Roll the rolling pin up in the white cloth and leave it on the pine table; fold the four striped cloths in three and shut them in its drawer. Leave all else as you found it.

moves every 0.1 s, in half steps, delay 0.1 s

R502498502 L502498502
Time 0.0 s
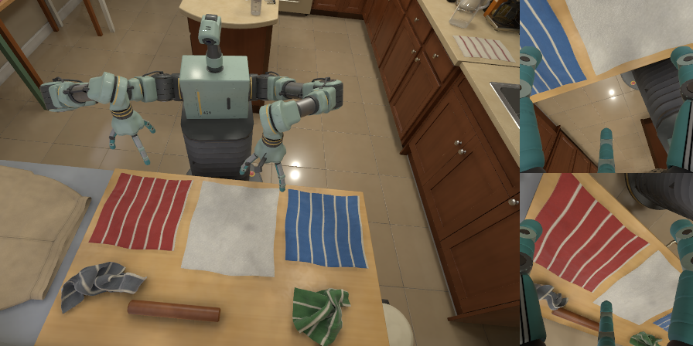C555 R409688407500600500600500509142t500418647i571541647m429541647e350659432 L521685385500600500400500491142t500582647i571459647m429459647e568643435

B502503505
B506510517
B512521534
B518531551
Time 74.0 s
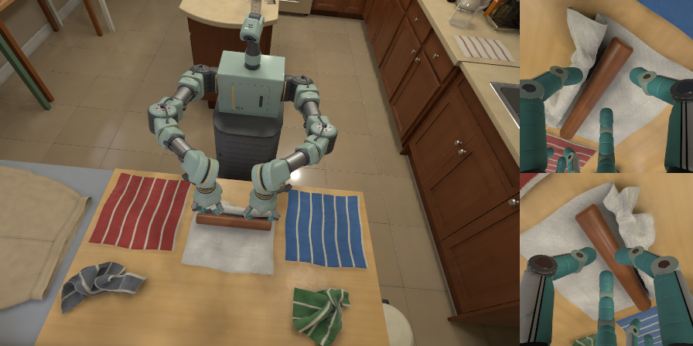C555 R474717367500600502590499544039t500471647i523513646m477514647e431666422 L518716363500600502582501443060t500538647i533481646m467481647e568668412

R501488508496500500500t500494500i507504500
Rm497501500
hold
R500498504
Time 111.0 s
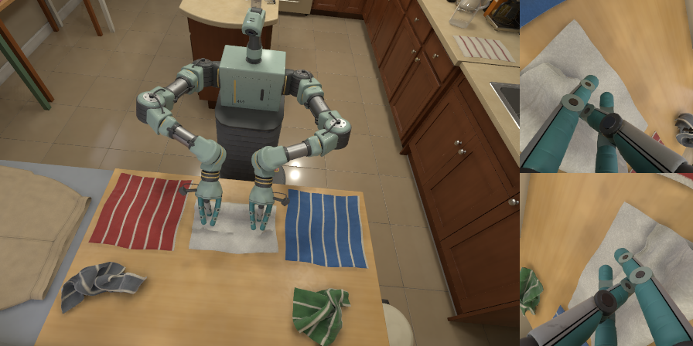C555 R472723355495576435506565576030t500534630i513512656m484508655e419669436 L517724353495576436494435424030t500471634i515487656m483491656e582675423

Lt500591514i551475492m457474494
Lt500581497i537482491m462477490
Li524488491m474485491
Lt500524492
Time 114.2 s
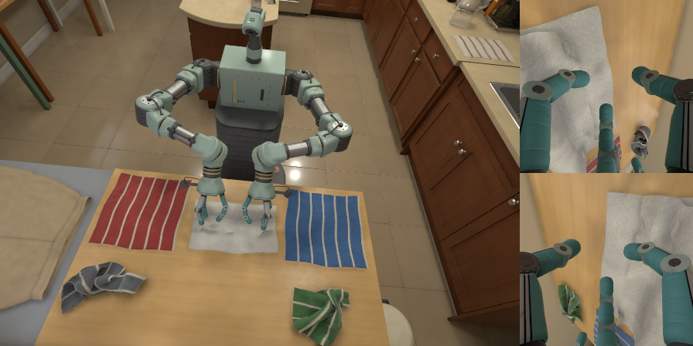C555 R473721358496575434550559564045t500463647i524514647m476514647e417673436 L516722356495575434540441430044t500537647i523487647m477486647e584678423

R505496509498520484500t500513499i494497499m506497499 L501494508502480518500t500488500i495503500m505503500
R505494509498520484500t500513499i496498499m504498499 L501494510502480518500t500488500i497502500m504502500
R503494508498520484500t500503499i493496498m507496498 L499494510500480516500t500497499i494504498m507504498
R503494508498518484500t500499500i499499500m501500500 L499494510500482516500t500499500i498501500m502501500e500502500
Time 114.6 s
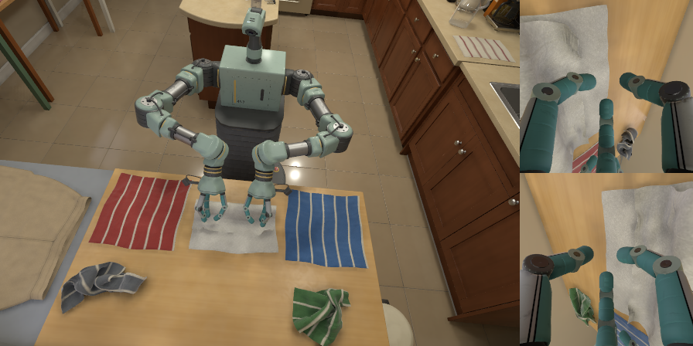C555 R474721359495575434562554557026t500477646i518510646m483510646e417674436 L516722357495575434553446434027t500524646i518490647m482490647e585680423

R503496508498518484500t500502500i497498499m503498499 L499494510500482516500t500497499i496502498m504502498e498498500
R503496508498518484500t500513496i488493493m512493493 L499494508500482516500t500487496i487507493m513507493e498496500
R503496508498520484500t500503501i501501501m499501501 L501494508500480516500t500496500i501499500m499499500e496494500
R503496508498520484500t500502499i497498499m503498499 L501494508500480516500t500497499i496502498m504502498e498498500
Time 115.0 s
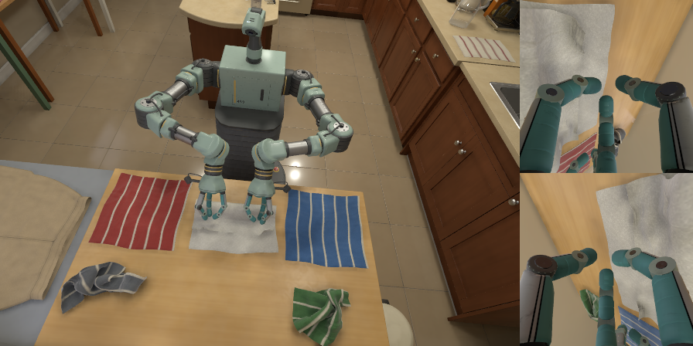C555 R474721360495575434572549550011t500483644i510506643m490506643e417675436 L516721358495575434564451440010t500516644i509494643m491494643e585679423

R503496508498520484500t500497502i507504504m493504504 L501494510500480518500t500504503i508496504m492496504e500500500
R503494506498520484500 L499494510502480518500
R503494506498520484500 L499494510500480518500
R503494508498520482500 L499494508500480516500e498498500
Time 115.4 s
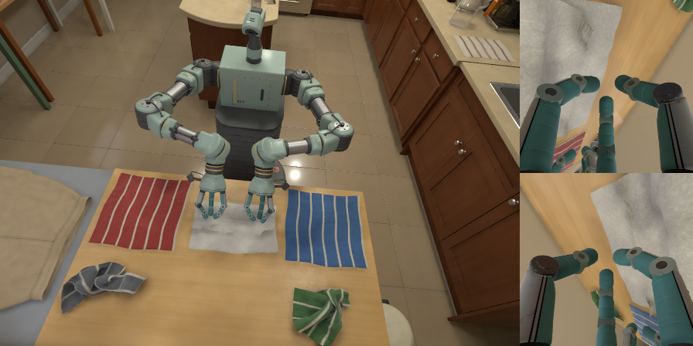C555 R475720361495574433581542541022t500480646i516509646m484509647e417676436 L516721359495575434574458447023t500520647i516491646m484491646e585678423

R503496508498518482500 L499494510500482516500e496494500
R501496508498516484500 L501494508500484514500e496494500
R501496506497514488500 L499494508501486512500e498500500
L501496506501490508500e500502500
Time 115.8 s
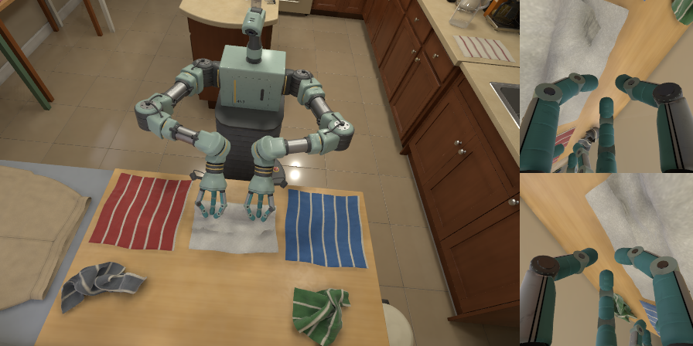C555 R475720362495574433587536534023t500480646i517510647m483510647e417677436 L516720360495574433581464454024t500521647i517490647m483490647e585677423

R502496504
R502496504500502498500
hold
hold
hold
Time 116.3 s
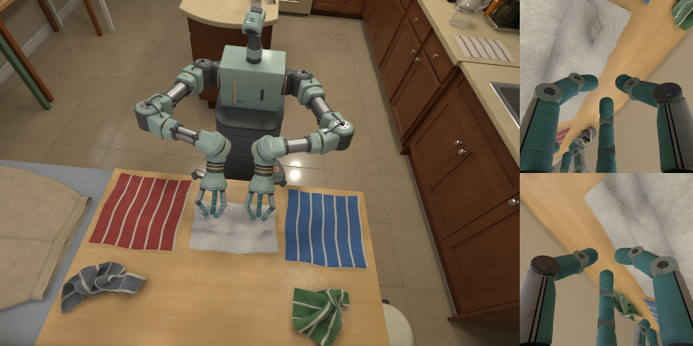C555 R475720362495574433589534531023t500480646i517510647m483510647e417678436 L516720361495575433584467457024t500521647i517490647m483490647e585677423

R500508498 L500508498
R500520496 L498520496
R499536492 L499536490
R499546490 L497544488
R499546490 L499544488
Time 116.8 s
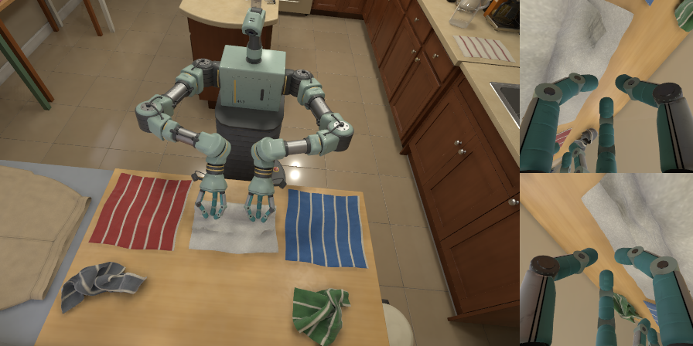C555 R475724361495574433589533531023t500480646i517510647m483510647e417681435 L516724360495575434584467456024t500521647i517490647m483490647e585680423

R501538494e504524496 L499540492e492526495
R500530498e506512497 L500530496e496512498
R500522500e504504496 L500522500e494500499
R500516502e504498498 L500516502
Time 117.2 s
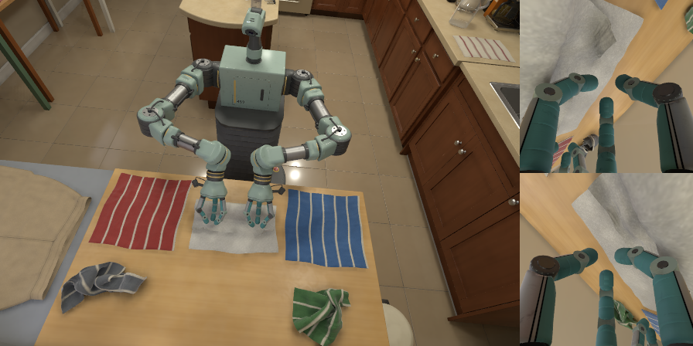C555 R475730359495574433589533531023t500480646i517510647m483510647e417684435 L516730358495575434584467457024t500521647i517490647m483490647e584682422

R500512502e504498498 L500510504
L500508502
hold
hold
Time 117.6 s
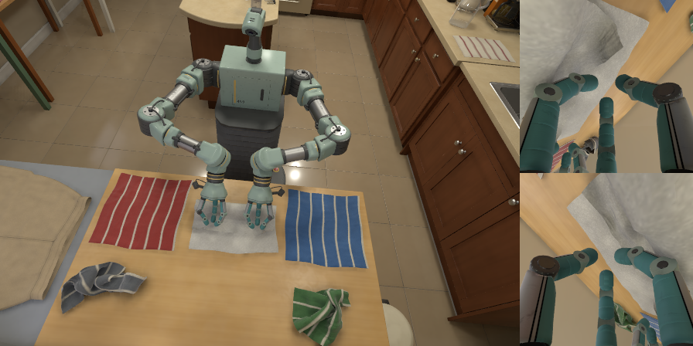C555 R475732359495574433589533531023t500480646i516510647m483510647e418683435 L516732358495574433584466457024t500521647i517490647m483490647e584682422

R500502502
Ri502501500
Li501499500
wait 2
R499500508i503502501 L501500508
R501500512 L501500512
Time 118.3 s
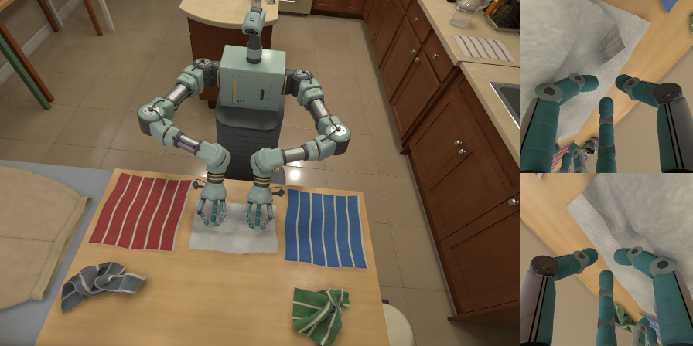C555 R475732359495575434589533531022t500480646i516509646m483510647e418682435 L516732358495575434584467456024t500521647i517490646m483490647e584682422

R500498520 L502498520
R501498526 L501496526i502498501
R500496532i503502500 L503496530
R502496534i504502501 L502494532
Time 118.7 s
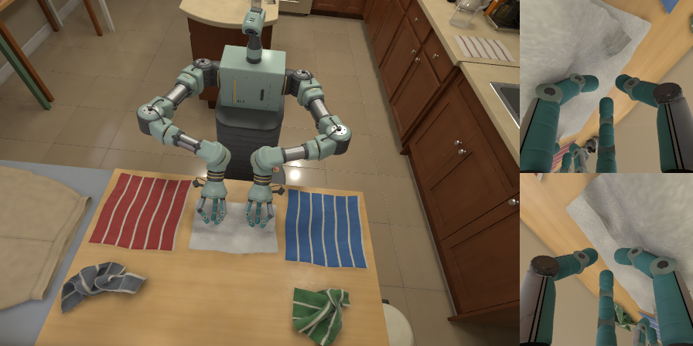C555 R475732361495575434589533531022t500480646i516509646m483510647e417682435 L516732360495575434584467456023t500521647i516491646m483490647e585682423

R502496534 L502494532
R500496532 L502494532i503498501
R500494532i504502501 L502492532
R500494532 L502492532i503498501
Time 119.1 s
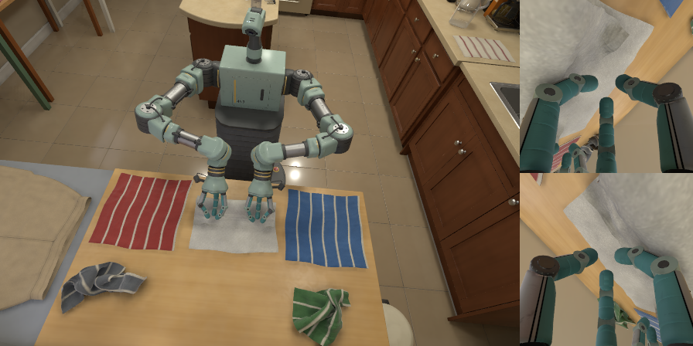C555 R476731367495574433589533531023t500480646i517510646m483510647e415680436 L516731365495575434584467456024t500521647i517490647m483490647e587680423

R500494534 L502492532
R500496534i504502501 L502494532
R500496532i503502501 L501494530
R500496532 L500494532
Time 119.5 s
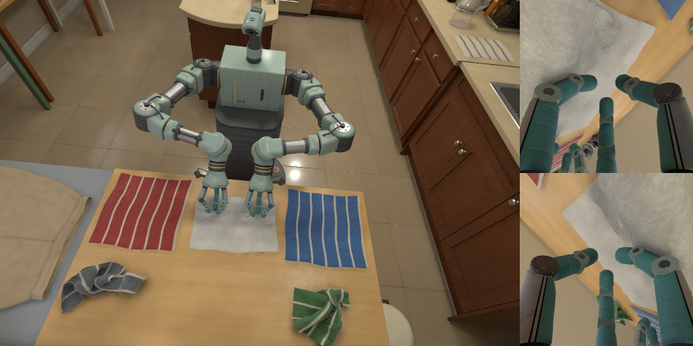C555 R476730371495574433589533531023t500480646i518510646m483510647e413679437 L516730370495575434584467456024t500521647i517489647m483490647e588679424

R502496532 L502494532i503499501
R500496534 L502494532i504499501
R500498532 L503496530
R500498532 L503496530
